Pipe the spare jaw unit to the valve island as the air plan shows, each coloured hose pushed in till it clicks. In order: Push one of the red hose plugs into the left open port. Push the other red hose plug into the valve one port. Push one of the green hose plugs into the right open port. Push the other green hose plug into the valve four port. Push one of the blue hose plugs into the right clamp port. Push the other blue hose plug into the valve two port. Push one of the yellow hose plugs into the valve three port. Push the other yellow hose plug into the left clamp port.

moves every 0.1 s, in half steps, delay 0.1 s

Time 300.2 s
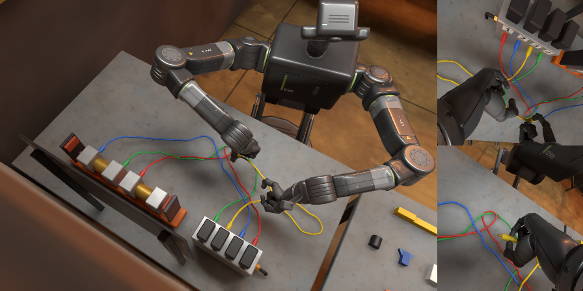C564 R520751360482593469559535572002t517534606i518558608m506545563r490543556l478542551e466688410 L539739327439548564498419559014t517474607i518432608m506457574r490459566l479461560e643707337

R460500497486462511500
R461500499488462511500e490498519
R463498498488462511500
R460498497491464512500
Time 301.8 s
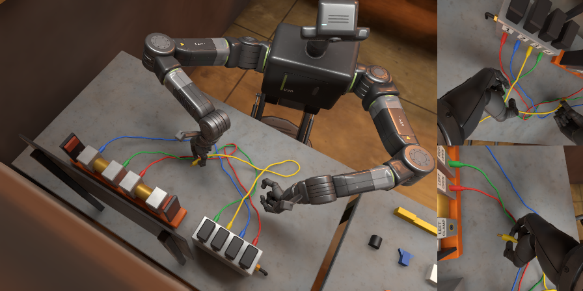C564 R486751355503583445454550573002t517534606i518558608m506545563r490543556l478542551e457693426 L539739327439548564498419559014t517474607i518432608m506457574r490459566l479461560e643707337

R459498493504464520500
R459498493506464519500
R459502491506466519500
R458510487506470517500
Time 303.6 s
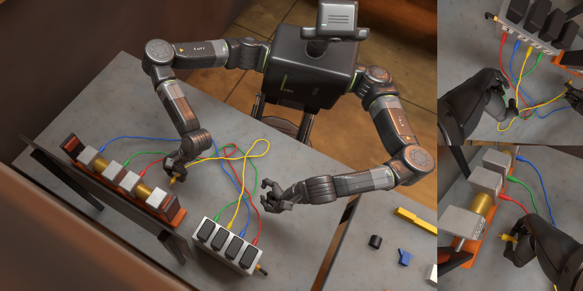C564 R469761344506588452423534554003t517534606i518557607m506546562r490544555l477542551e456697423 L539739327439548564498419559014t517474607i518432608m506457574r490459566l479461560e643707337

R504496499 L504498501
hold
R504496501
hold
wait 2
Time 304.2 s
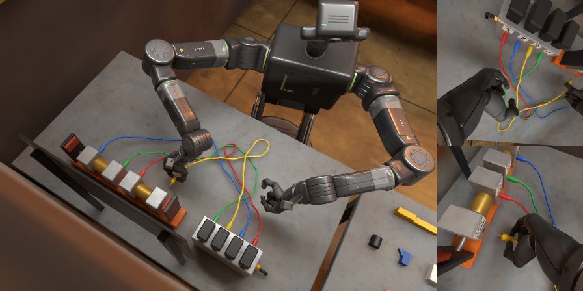C564 R469761344506588452423534554003t517534606i519557607m506546562r490544555l477542551e457697423 L539740327439548564498419559014t517474607i518432608m506457574r490459566l479461560e643707337

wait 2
R496496491498500500500
R489496480497500503500
R488496474497500503500
R491498477497500503500
R494498485
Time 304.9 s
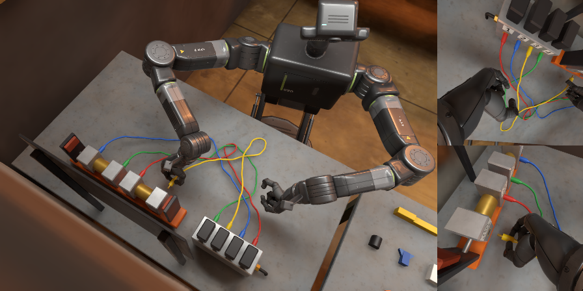C564 R467761339504587451422534553003t517534606i519557607m506546562r490544555l477542551e457697420 L539740327439548564498419559014t517474607i518432608m506457574r490459566l479461560e643707337

R496496493
hold
hold
R502498502
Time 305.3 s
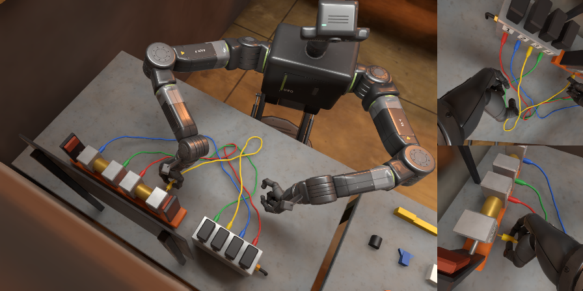C564 R466761338504586450422534553003t517534606i519557607m506546562r490544555l477542551e458697420 L539739327439548564498419559014t517474607i518432608m506457574r490459566l479461560e643707337

hold
hold
R499498496502500498500
R496498491503498497500
R495496487
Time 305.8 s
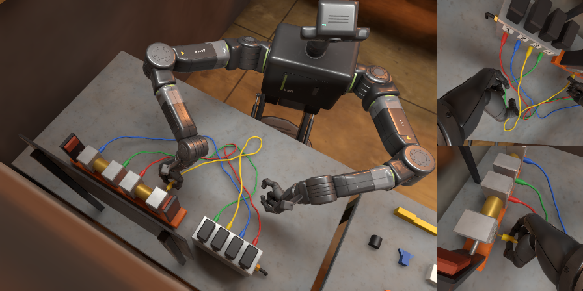C564 R465761337505587451422535553003t517534606i519557607m506546562r490544555l477542551e458697419 L539739327439548564498419559014t517474607i518432608m506457574r490459566l479461560e643707337

R495496487
R496496493
Rt502512494m500499501r500499501l501500500
Rt503515492i503486492 L502498500
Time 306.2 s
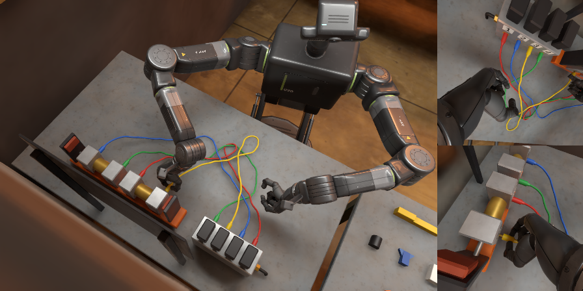C564 R464761335506587451422534553003t517534606i519557607m506546562r490544555l478542551e458697418 L539739328439548564498419559014t517474607i518432608m506457574r490459566l479461560e643707337

Rt503517490i503484490
Rt504519488i504482488
R499496494502500500500t504522486i505480486
R496496491503500497500t504523486i504479485
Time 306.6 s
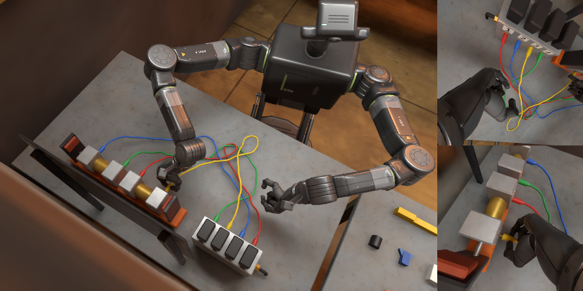C564 R464761335506587452422534553001t517534605i519557607m506545563r490543556l478542551e459697418 L539739327439548564498419559014t517474607i518432608m506457574r490459566l479461560e643707337

R493494487505500497500i505479485
R493496487
R493494485502500500500
R494496483502500500500
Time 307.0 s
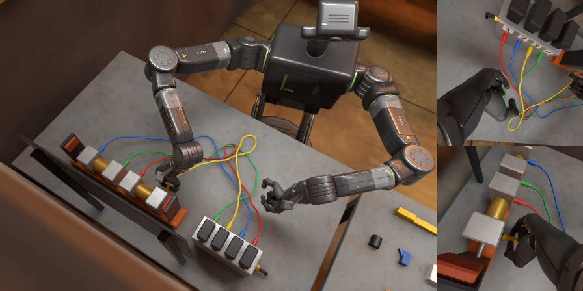C564 R463761334507589455423534554001t515535605i519557607m506545563r490543556l478542551e459697416 L539739328439548564498419559014t517474607i518432608m506457574r490459566l479461560e643707337

R494496481
R494496481500502498500
R494494481500504498500
R498494484502506500500
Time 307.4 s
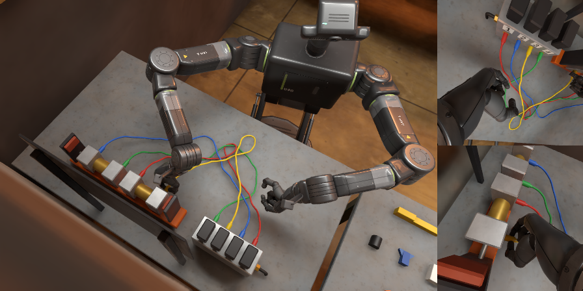C564 R463761333507589456425534556001t515535605i519558607m506545563r490543556l478542551e460697414 L539739328439548564498419559014t517474607i518432608m506457574r490459566l479461560e643708337

hold
R497494486500502500500
hold
hold
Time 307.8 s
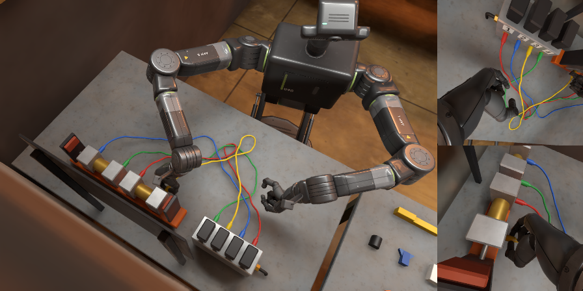C564 R463761333506590456426534559001t514535605i519558607m506545563r490543556l478542551e461697413 L539739328439548564498419559014t517474607i518432608m506457574r490459566l479461560e643708337

R501496496496496501500
R505496503495494503500
R508496506497494503500
R509496510497494503500
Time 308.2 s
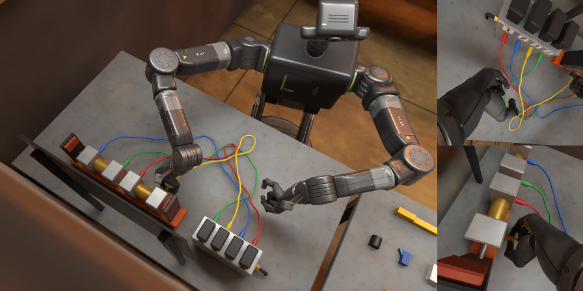C564 R463761333506589454424534556001t516535605i519557607m506545563r490543556l478542551e460697415 L539740327439548564498419559014t517474607i518432608m506457574r490459566l479461560e643708337

R508496508498496500500
hold
hold
Rt503522485
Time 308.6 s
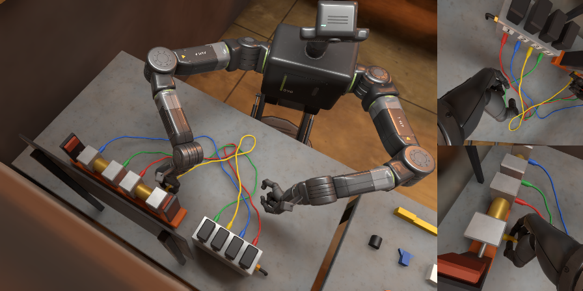C564 R463761333507588454423534554001t518535606i519557607m506545563r490543556l478542551e459697416 L539740327439548564498419559014t517474607i518432608m506457574r490459566l479461560e643707337

hold
Rt501512494i502488494
Rt500500501i500499500
Rt500499500i500501500
Rt500498499i500501499
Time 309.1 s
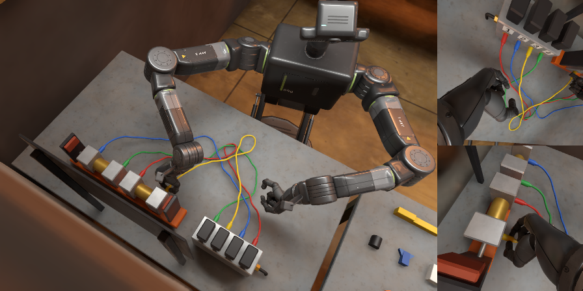C564 R463761334507588454423534554004t518533607i518559608m506545563r490543556l478542551e459697416 L539739327439548564498419559014t517474607i518432608m506457574r490459566l479461560e643707337

Ri500501499
Rt500498499i500501499
Rt499495501i499505500m500499504r500498503l501498502
Rt499495500i499506500m500498507r500497504l500499502
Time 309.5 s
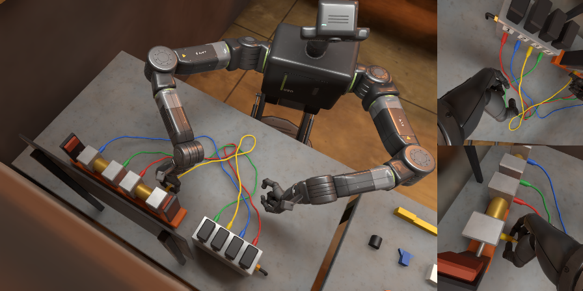C564 R464761334507588454423534554007t518530606i518561607m506544564r490543557l478542551e459697417 L539739327439548564498419559014t517474607i518432608m506457574r490459566l479461560e643707337

Rt500498500i500504500m500498508r500498506l501498505
Ri500501500m500500506l500499503
R502486508m500501504r500500503l501498504
R500464516m500501503r500500502e498482517
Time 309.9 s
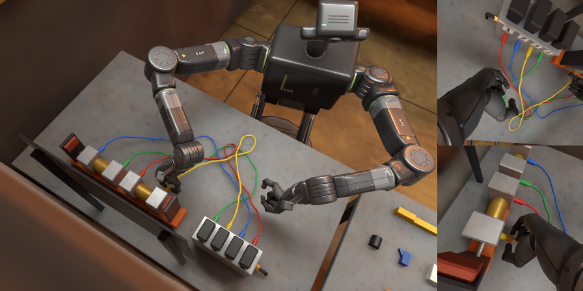C564 R464760335507588454423534554011t518528606i518565607m506543572r490540562l479539556e459697417 L539740327439548564498419559014t517474607i518432608m506457574r490459566l479461560e643707337

R503444532t499498500i499503500r500500502l501499503
R513434548r500500502l500500502
R521442555r500500502
R521450548
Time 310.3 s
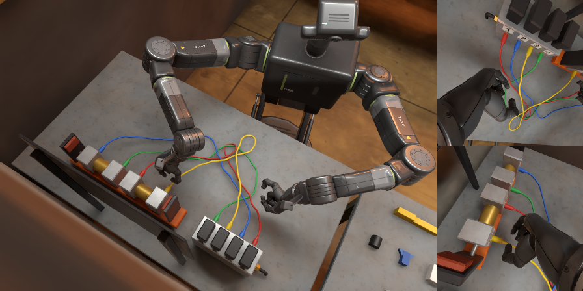C564 R465749343507588453423535554014t517526606i517568607m506544574r490540565l479538559e457693425 L539739327439548564498419559014t517474607i518432608m506457574r490459566l479461560e643707337

R525458546t500494500i500505500l500501501
R529462547t499489502i499510501
R535462554t497485509i498515509
R539458563t498489508
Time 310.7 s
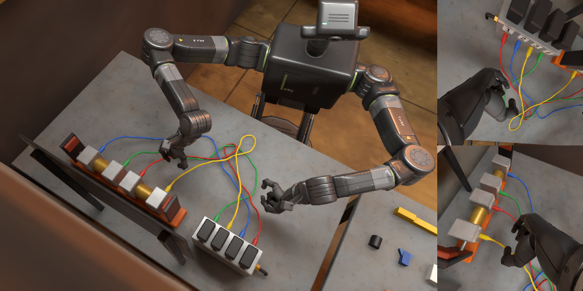C564 R471741353507588453423534554029t516516609i516578610m506544574r490540566l479539560e455691432 L539740327439548564498419559014t517474607i518432608m506457574r490459566l479461560e643707337

R542456568e497486540
R543454570t499497502
R539458565t500499501
R535464554
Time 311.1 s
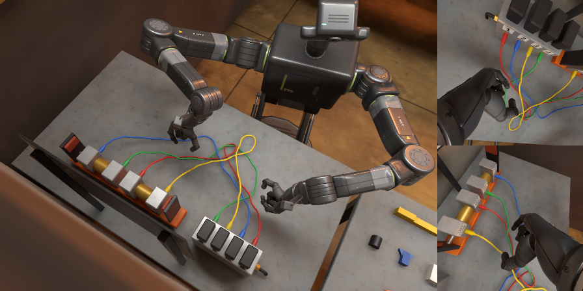C564 R479733366506588453423535554039t514509615i515584616m506544574r490540566l479539560e455689440 L539739327439548564498419559014t517474607i518432608m506457574r490459566l479461560e643707337

R525476537
R512488518
R505496505
hold
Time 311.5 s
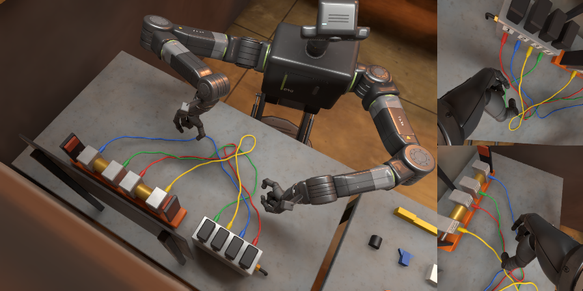C564 R481730371507588453423534554039t515510615i515584616m506544574r490540566l479539560e455689442 L539739327439548564498419559014t517474607i518432608m506457574r490459566l479461560e643707337

hold
hold
hold
hold
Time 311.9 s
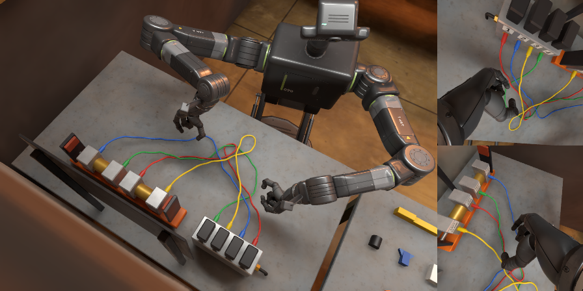C564 R482730371507588454423534554039t515510615i515584616m506544574r490540566l479539560e455689442 L539739327439548564498419559014t517474607i518432608m506457574r490459566l479461560e643707337

hold
hold
hold
hold
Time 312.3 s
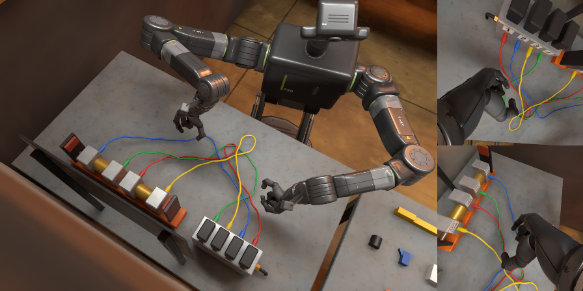C564 R482730371507588454423534554039t515510615i515584616m506544574r490540566l479539560e455689441 L539739327439548564498419559014t517474607i518432608m506457574r490459566l479461560e643707337

done
